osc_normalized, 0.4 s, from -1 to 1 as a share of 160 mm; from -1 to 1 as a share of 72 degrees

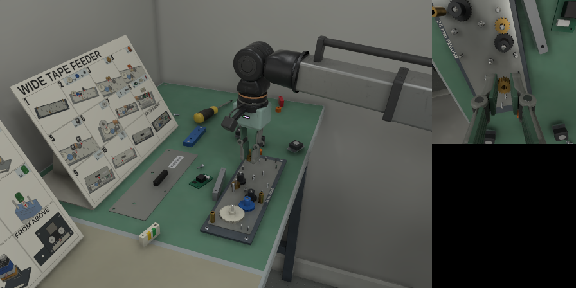R 787 -112 67, 0 0 -100, 98 -22 0, 15. Base. Camera 578 673 561, 30 -81 -50, -94 -35 0

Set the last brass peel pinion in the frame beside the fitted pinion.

[0.063, 0.363, -0.046, 0.003, 0.005, 0.026, 0.80, 0.000, 0.000, 0.000]
